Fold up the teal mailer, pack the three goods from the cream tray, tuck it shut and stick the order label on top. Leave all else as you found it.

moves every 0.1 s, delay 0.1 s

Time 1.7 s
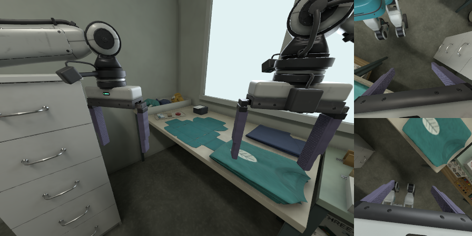C522 R550548305500600500597500474128e597494248 L459552326500600500403500526128e397498285 E515522

hold
R500498500 L500498500
R500494500e500494500 L500494500e500494500
R500488500e500487500 L500488500e500488500
R500483500e500482500 L500483500e500482500
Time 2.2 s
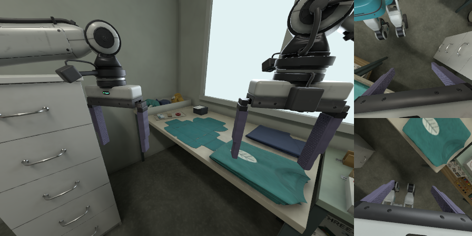C522 R550547305500600500597500474128e597495248 L459552326500600500403500526128e398499285 E515522

R500479500e500480500 L500479500e500480500
R500474500e499478500 L500474500e501477499
R500475500e499478500 L500475500e501477499
R500478500e500479500 L500478500e500479500
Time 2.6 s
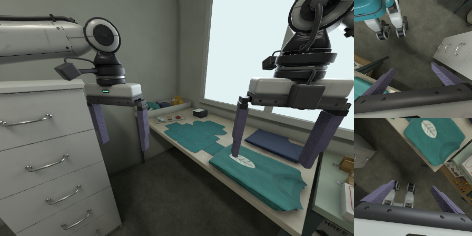C522 R550546305500600500597500474128e597495248 L459550326500600500403500526128e398499285 E515522

R500480500e500479500 L500480500e500480500
R500480500e500480500 L500480500e500480500
R500481500e500480500 L500481500e500480500
R500480500e500480500 L500480500e500480500
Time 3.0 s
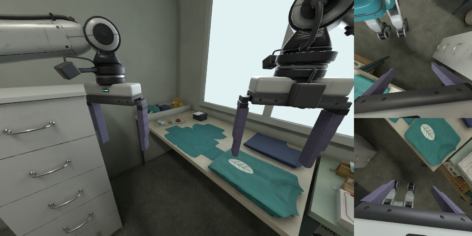C522 R550546305500600500597500474128e597495248 L459550326500600500403500526128e398499285 E515522

R500481500e501480500 L500481500e500480500
R500479500e500480500 L500479500e500479500
R500481500e500480500 L500481500e500480500
R500480500e500480500 L500480500e500480500
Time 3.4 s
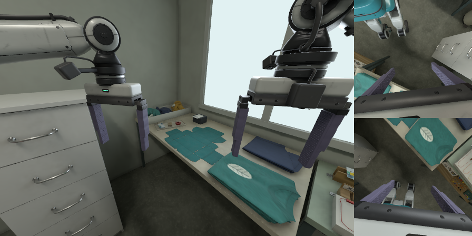C522 R550546305500600500597500474128e597495248 L459550326500600500403500526128e398499285 E515522

R500481500e500480500 L500481500e500480500
R500481500e500480500 L500481500e500480500
R500481500e500480500 L500481500e500481500
R500480500e500480500 L500480500e500481500
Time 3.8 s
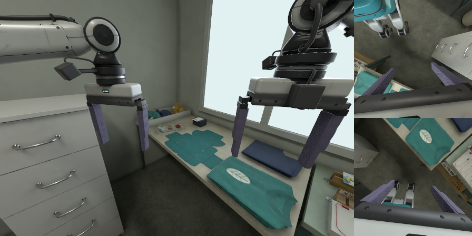C522 R550546305500600500597500474128e597495248 L459551326500600500403500526128e398499285 E515522

R500482500e501481500 L500482500e499481501
R500487500e502482501 L500487500e498483501
R500493500e502490500 L500493500e499490501
hold
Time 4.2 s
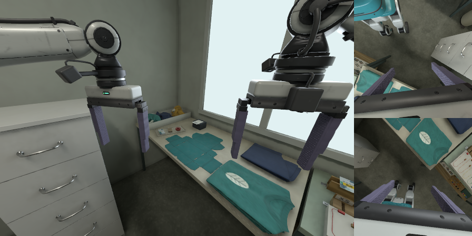C522 R550548305500600500597500474128e597495248 L459552326500600500403500526128e398499285 E515522

hold
hold
R500499500
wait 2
L498499501500499500500
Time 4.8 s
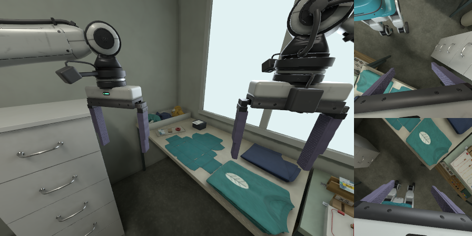C522 R550548305500600500597500474128e597494248 L459552326500600500403500526128e397498285 E515522

R500500500 L496499501500498499500
L493498501501496499500
L489497502501494498500e491500491
L486496502501493497500e489500489
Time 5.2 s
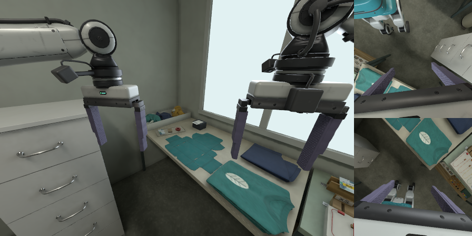C522 R550548305500600500597500474128e597494248 L457551326501600501402501522128e396499284 E515522

L484495502502492497500e487502488
L482495502502490496500e485503487
L480495502501489495500e483505485
L479496502501488494500e482507484
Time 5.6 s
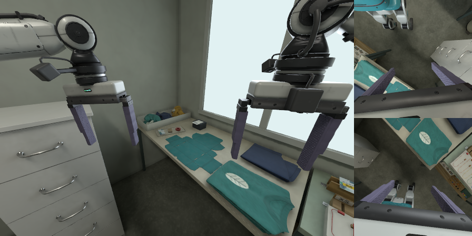C522 R550548305500600500597500474128e597494248 L450550327507600504401507508128e390500279 E515522

L478497501501487494500e480510482
L477497500501487493500e479512481
L477499499500486491500e478516481
L479501498499486490500e478519481
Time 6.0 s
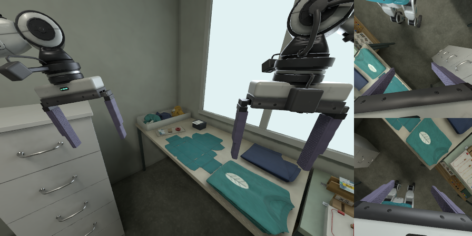C522 R550548305500600500597500474128e597494248 L441548327515599507402516491128e381504271 E515522

L482503498499486489500e479522482
L485505498498487487500e480526483
L489508497497488486500e481531485
L494509497497488486500e483534488
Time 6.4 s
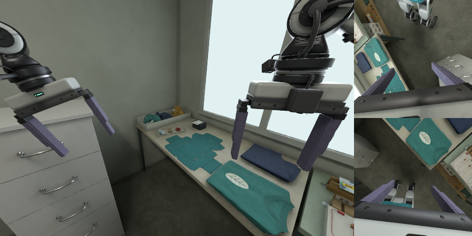C522 R550548305500600500597500474128e597494248 L433550326534594510412535469128e371514264 E515522

L500510497496490485500e486536492
L506510497495492484500e490538498
L513510498494494483500e493540502
L521509498494496483500e496539508
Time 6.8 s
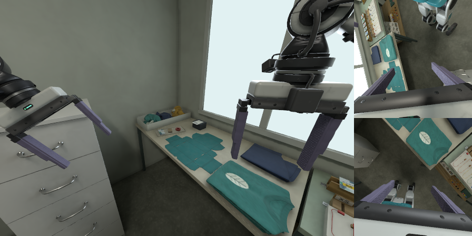C522 R550548305500600500597500474128e597494248 L434554325554584510428552454128e365531260 E515522

L527508498494499484500e502538514
L532506500495502485500e506536519
L535504502496505487500e510533523
L539502504498507488500e514528527
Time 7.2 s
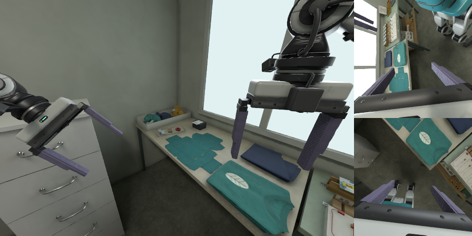C522 R550548305500600500597500474128e597494248 L446557325572569503442563449128e366548265 E515522

L541503506500510490500e518524531
L543505508503512493500e521519533
L543508508505513495500e523512533
L543512507505513498500e523506531
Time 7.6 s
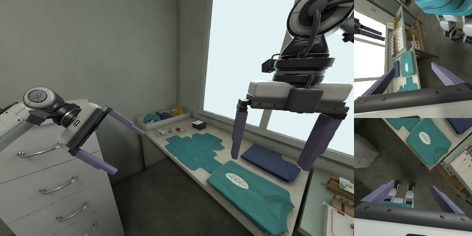C522 R550548305500600500597500474128e597494248 L464559327580560492443571459128e374559279 E515522

L541516505505513500500e524501530
L540519503506513502500e524497528
L538522501506513504500e524493526
L535524499506513506500e524491524
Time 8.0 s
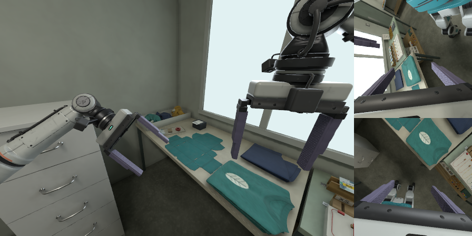C522 R550548305500600500597500474128e597494248 L482567329576562480435573478128e384560292 E515522

L532525497506513507500e525488523
L528525497507513508500e524484521
L524525498507512509500e524482519
L520525499508511510500e524480517
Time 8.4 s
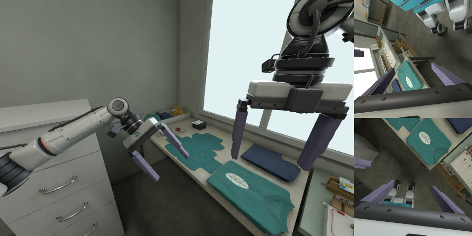C522 R550548305500600500597500474128e597494248 L496577328563572472425566499128e396555303 E515522

L516525501509511510500e522479514
L511524503509511511500e521478512
L506523505509510511500e520478509
L502520507509509511500e520478508
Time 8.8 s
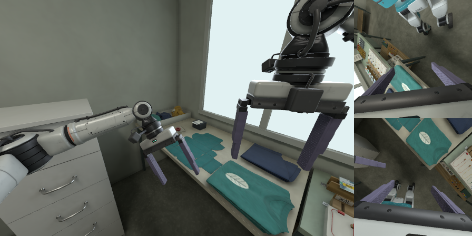C522 R550548305500600500597500474128e597494248 L502589329546584472417552520128e406546309 E515522

L498519509510508511500e519476506
L495516511510508511500e517477504
L493513513509507511500e517479503
L491511514508506511500e517479502
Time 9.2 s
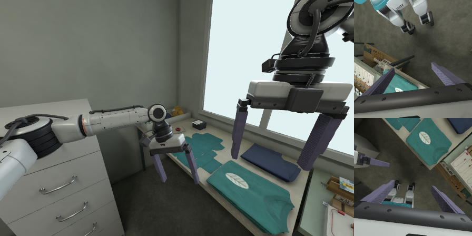C522 R550548305500600500597500474128e597494248 L501596333528594480414534537128e414536312 E515522

L490509515508505510500e514480500
L489506514508505509500e511482499
L488504514507504508500e510484499
L489502514506503508500e510485498
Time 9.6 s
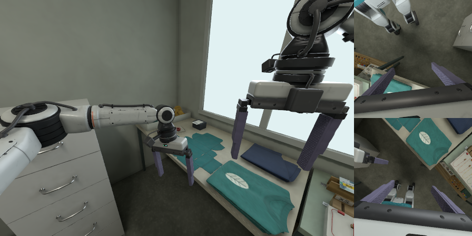C522 R550548305500600500597500474128e597494248 L497600338514598489413518546128e421527312 E515522

L490501513506503507500e509487498
L491500511505503506500e506490498
L492500509504502504500e505490498
L494500506503501503500
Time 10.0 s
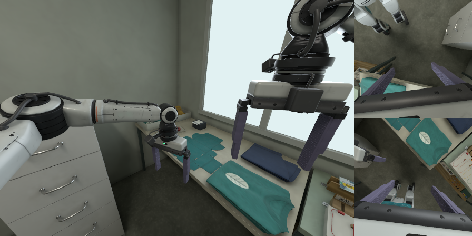C522 R550548305500600500597500474128e597494248 L492600344503600498415503552128e424522311 E515522

L496499504
L498500502501500501500
L499500501500500501500
hold
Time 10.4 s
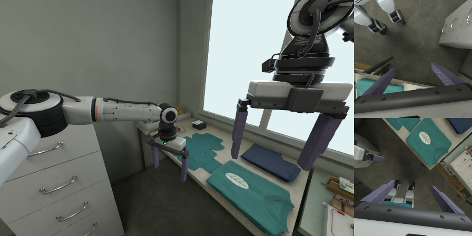C522 R550548305500600500597500474128e597494248 L491600346500600500415500552128e425520311 E515522

hold
hold
R499500500
R497501499500502502500
R494503498499504504500
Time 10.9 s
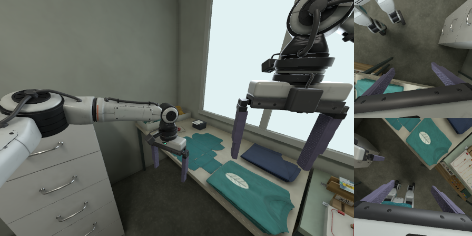C522 R550548305500600500597500474128e597494248 L491600346500600500415500552128e426520311 E515522

R491505497498506505500
R487506496498508507500e503501498
R483507495497511510500e505501496
R480507493496514512500e507503497
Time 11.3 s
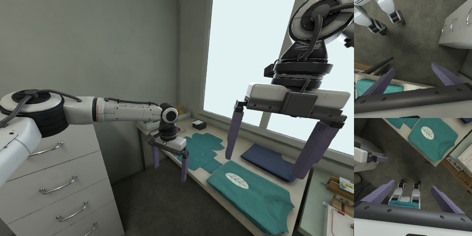C522 R545550303490600498593508464128e599495247 L491600346500600500415500552128e426520311 E515522

R477506493494517513500e508505497
R474505492492519515500e509506497
R471503491490521517500e510507496
R469501490487524518500e511508496
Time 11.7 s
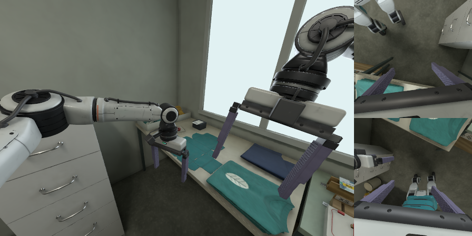C522 R535553300469595494576521439128e602497246 L491600346500600500415500552128e426520311 E515522

R467498491484527519500e512508495
R466493493481530520500e512509495
R464487496477532522500e512510494
R460478503474534526500e511510495
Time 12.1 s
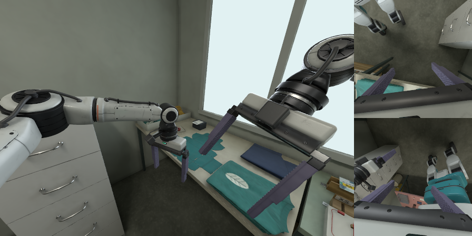C522 R520551297439579491537518409128e607500244 L491600346500600500415500552128e426520311 E515522

R458467515473534529500e510509497
R462458526473533530500e507508500
R470455536472534531500e505508501 L500501500
R481457545470535531500e505508501
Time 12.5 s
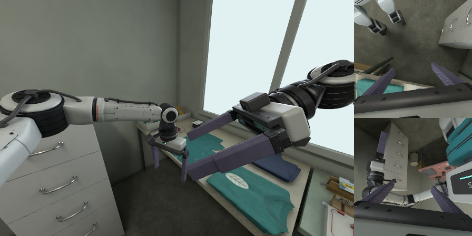C522 R503536305411545505486482403128e610504243 L491600346500600500415500552128e426520311 E515522

R494463552467535531500e505509502
R508473556463535530500e505509501
R520487559460536530500e505509501
R531502558459536529500e505509501
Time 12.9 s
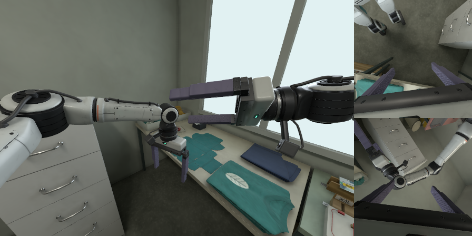C522 R503522327409514540464426443128e612506243 L491600346500600500415500552128e426520311 E515522

R539520553457536528500
R546535545456536526500
R549551533455536524500e505508501
R550563519455537523500e506510501
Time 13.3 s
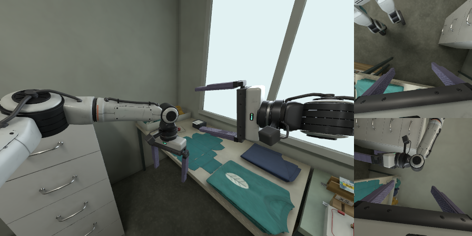C522 R518530347431517571485401508128e613509243 L491600346500600500415500552128e426520311 E515522

R551573503454537522500e504509501
R553571492455539523500e504506498
R552564484459540523500e503503497
R548555478464539521500e503502497
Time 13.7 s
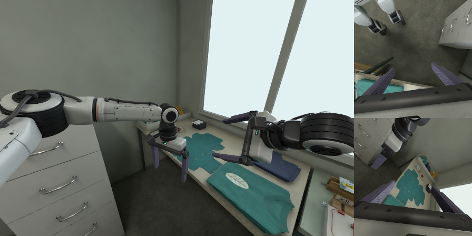C522 R543563349466555577547439564128e616513243 L491600346500600500415500552128e426520311 E515522

R543547473468539518500e503501497
R538542468471538516500e502501497
R533537464473537514500
R528532462475535512500
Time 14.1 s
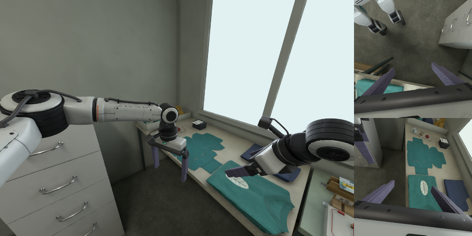C522 R561583336487581558590486540128e618514241 L491600346500600500415500552128e426520311 E515522

R524527461477533510500
R521524460479530507500
R517519461481528505500
R513515464482525504500
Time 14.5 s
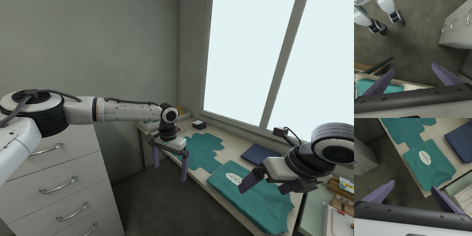C522 R571594318496595532600506494128e619515240 L491600346500600500415500552128e426520311 E515522

R510511467484522503500
R509509470486519502500
R507506474488516501500
R505504478490514500500
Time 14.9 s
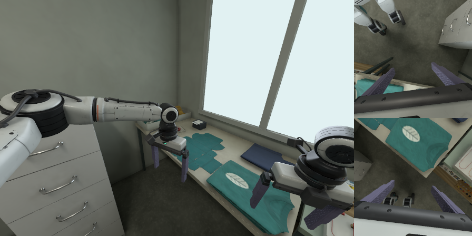C522 R575599304499599511592505461128e620516239 L491600346500600500415500552128e426520311 E515522

R503502483493510500500
R502502488495507500500
R501501493497504500500
hold
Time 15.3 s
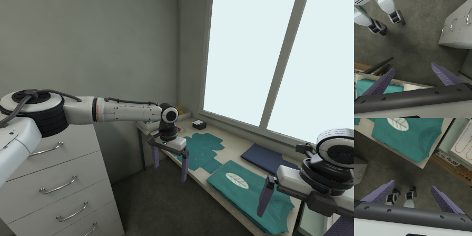C522 R576600298500600501585501448128e620516238 L491600346500600500415500552128e426520311 E515522

R500500500
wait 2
B501500502
R500500500 B506500511
B513500526
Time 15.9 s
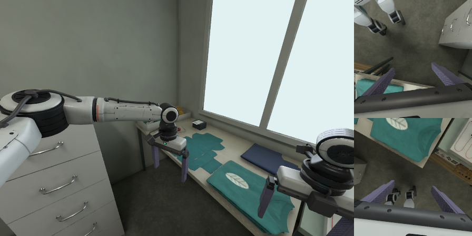C522 R576600297500600500585501448128e620516238 L491600346500600500415500552128e426520311 E515522

L499501502 B520501541
R499500502 B526501553
R499500502 B530502562
R499500501 L499500500 B533502568
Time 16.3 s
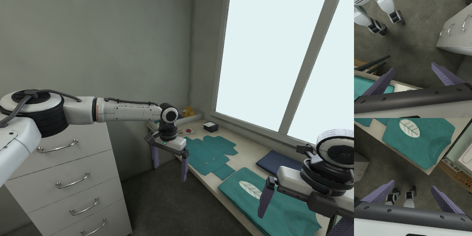C522 R576600297500600501585501448128e620516238 L491600346500600500415500552128e425520311 E515522

B535502571
B535502571
B532502566
R500500500 B528502558
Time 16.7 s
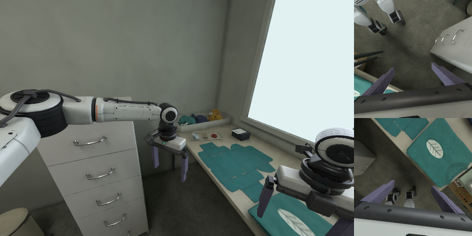C522 R576600297500600500585500448128e620516238 L490600346500600500415500552128e425520311 E515522

R500500499500500500500 B523501548
B517501535
L501500499 B510500520
R501499498 B504500507
